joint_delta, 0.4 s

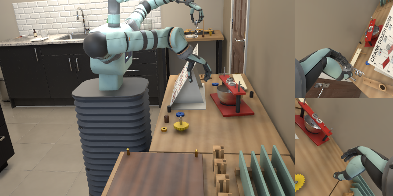R joints 35 104 -24 119 106 -62 43, 450 -367 253, 0 0 -100, 98 20 0, 46, tips 12 10 105, 20 68 106, 5 69 105. L joints 116 102 -89 101 137 -81 21, 465 371 397, -1 0 -100, -90 43 1, 25, tips 13 -18 104, 20 -56 106, 6 -56 106. Torso joints 263. Base. Camera 414 -1453 605, -15 92 -36, 99 13 -7

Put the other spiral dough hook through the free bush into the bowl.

R499503501501502502499501t500500500i500500500m500499500 L549374449512411569635485t501489498i499505499m500506498 B500500500
